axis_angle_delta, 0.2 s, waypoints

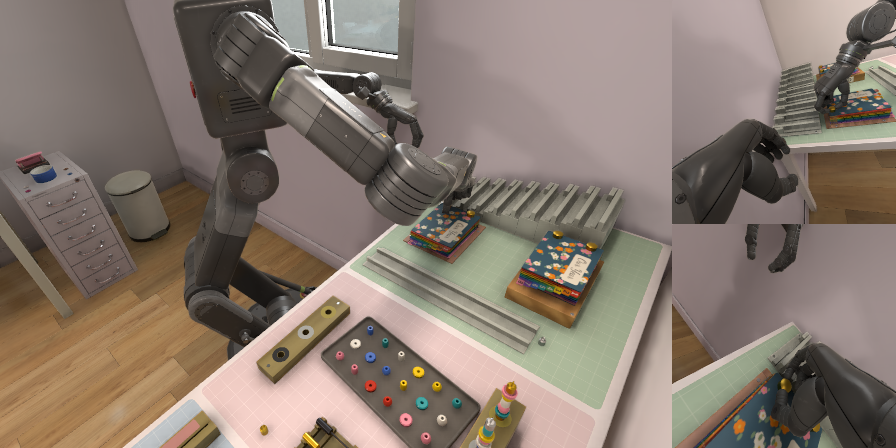R 452 -175 37, 3 4 -100, 64 77 5, 6, tips 18 32 106, 18 62 108, 7 44 64, -10 41 57, -22 41 52. L 433 56 112, -7 -37 -93, -80 58 -18, 31, tips 15 -24 124, 21 -70 125, 4 -69 125, -12 -70 122, -28 -72 109. Base. Camera -50 -902 644, 20 77 -60, 95 -30 -7

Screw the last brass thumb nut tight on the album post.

right position: -0.1 -0.1 -0.1; rotation: 0.00 -0.01 -1.00 15.8; gripper: 0.0; thumb: 0.0 0.4 -0.2; index: 0.1 -0.7 -0.3; middle: 0.0 0.0 0.0; ring: 0.0 0.0 -0.1; little: 0.0 0.1 -0.1
left position: 0.0 0.0 0.0; index: 0.0 0.0 0.0; middle: 0.0 0.0 0.0; little: 0.0 0.0 0.0
base: 0.0 0.0 0.0
